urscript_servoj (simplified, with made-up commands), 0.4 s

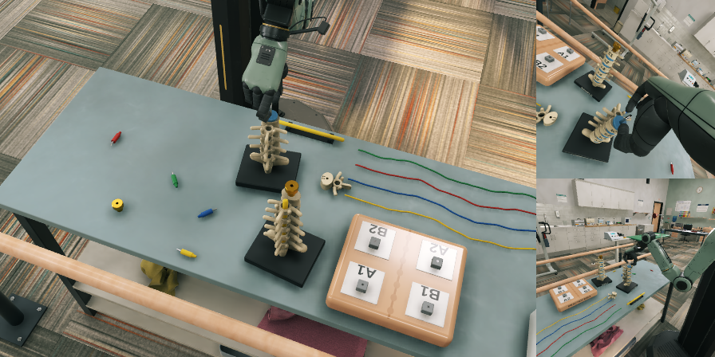R joints 58 11 127 -8 -99 9, 334 -433 221, 1 -4 -100, 32 -95 4, 17, tips 22 31 129, 24 80 131, 8 54 77, -14 51 68. Torso joints 676. Base. Camera 867 -1078 1097, -38 46 -81, 77 64 1
servoj([1.0185, 0.1865, 2.2234, -0.1458, -1.7363, 0.1576])
rq_move(218)
set_thumb([0.022, 0.031, 0.129])
set_index([0.024, 0.080, 0.131])
set_middle([0.008, 0.054, 0.077])
set_ring([-0.014, 0.051, 0.068])
set_torso([0.676])
set_base([0.000, 0.000, 0.0000])

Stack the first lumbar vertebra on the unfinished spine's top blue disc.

servoj([0.8708, 0.2194, 2.1384, -0.2937, -1.6465, 0.3289])
rq_move(172)
set_thumb([0.018, 0.015, 0.141])
set_index([0.020, 0.096, 0.141])
set_middle([0.007, 0.052, 0.089])
set_ring([-0.013, 0.049, 0.079])
set_base([0.000, 0.000, -0.0003])
